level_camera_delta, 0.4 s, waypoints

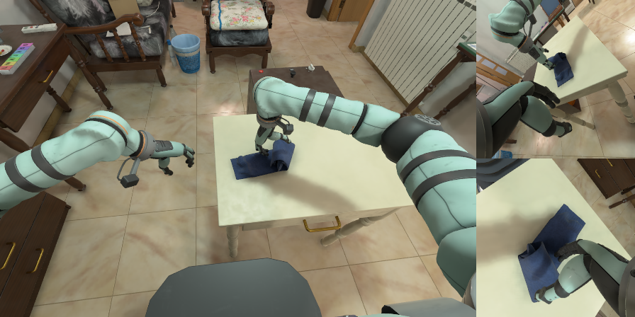R 129 500 376, 68 73 7, -73 68 -5, 68, tips 12 -1 104, 18 81 105, 3 80 105. L -149 458 274, 0 100 0, -84 0 -54, 40, tips 12 -13 105, 18 -66 106, 3 -66 105. Base. Head -6 49. Camera 1354, 1 83 55, 100 -1 0

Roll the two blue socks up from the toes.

R516479501506517550499t500500500i500498500m500500500 L501500499500500500499t500500500i500500500m500500500 B500500500
